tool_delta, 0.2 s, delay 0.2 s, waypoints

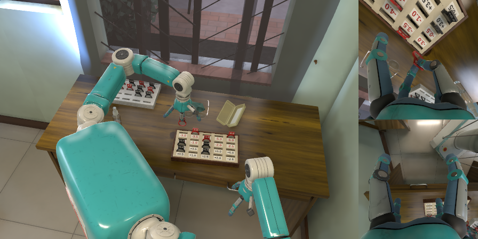R 239 1016 519, 0 100 0, -53 0 85, 126, tips 0 -73 123, 72 0 123, 0 72 123, -72 0 123. L 18 1072 966, -1 100 0, -13 0 -99, 0, tips 0 7 123, 76 0 121, 0 -6 123, -80 0 120. Base. Camera 1197, 0 75 67, 100 0 0

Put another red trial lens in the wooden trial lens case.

R500500500500500500500i500500500 L506505527500501500500t500492495i501500500m500511494r496500497 B500500500
